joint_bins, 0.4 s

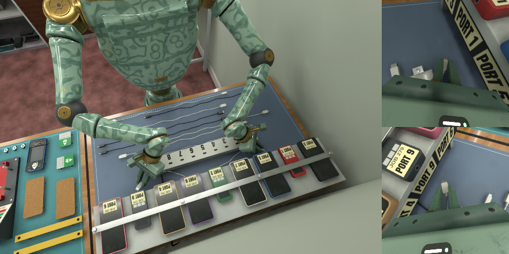R joints 63 19 -87 82 67 -122 -20, 532 -181 59, 39 -51 -76, -79 -61 1, 15. L joints 54 34 -79 81 51 -110 -30, 533 333 26, 36 61 -70, 86 -51 -1, 11. Torso joints 389. Base. Camera 755 -42 832, -45 13 -88, 29 96 -1

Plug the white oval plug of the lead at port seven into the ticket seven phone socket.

128 128 128 127 128 129 127 1 126 128 138 153 147 89 147 1 128 128 128 128
